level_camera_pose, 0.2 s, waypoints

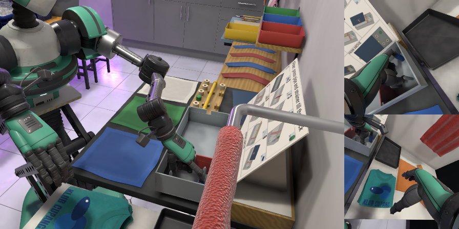R -263 467 457, -1 100 0, 84 1 -55, 96, tips 15 -12 123, 21 106 124, 4 106 125, -13 107 122, -28 104 102. L 43 609 564, -7 100 0, -94 -7 32, 28, tips 14 -39 124, 24 -119 109, 6 -44 74, -10 -40 66, -23 -39 60. Base. Camera 664, 3 57 82, 100 -4 0
R434617364499600500584501445096t500500500i500500500m500500500r500500500l500500500 L511652391493600500406493532028t500500500i500500500m500500500r500500500l500500500 B500500500

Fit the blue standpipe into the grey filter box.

R434616364499600500584501445096 L511652391494600500405494531029t500499501i499496495l501501501
